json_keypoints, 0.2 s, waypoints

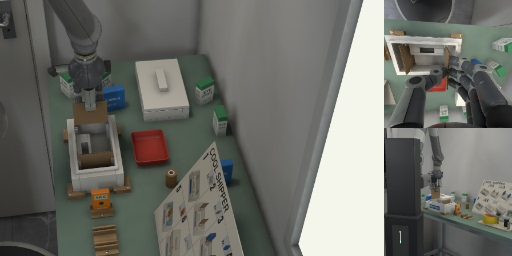R 421 -50 175, 5 8 -100, 52 85 10, 0, tips 0 -12 175, 30 10 178, 0 10 178, -30 10 178. Base. Camera -331 -1225 1394, 51 51 -69, 74 -67 4
{"arm": {"points": [414.9, -60.2, 294.5, 416.0, -58.9, 174.1, 426.3, -41.9, 176.0], "thumb": [0.0, -12.0, 175.3], "index": [30.3, 9.8, 177.6], "middle": [0.0, 9.8, 177.6], "ring": [-30.3, 9.7, 177.5]}, "base": [0.0, 0.0, 0.000]}

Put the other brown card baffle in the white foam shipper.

{"arm": {"points": [414.9, -60.4, 292.5, 416.1, -59.0, 172.1, 426.4, -42.0, 174.1], "thumb": [0.0, -3.2, 171.6], "index": [30.3, 5.7, 175.9], "middle": [0.0, 5.7, 175.8], "ring": [-30.3, 5.7, 175.7]}}
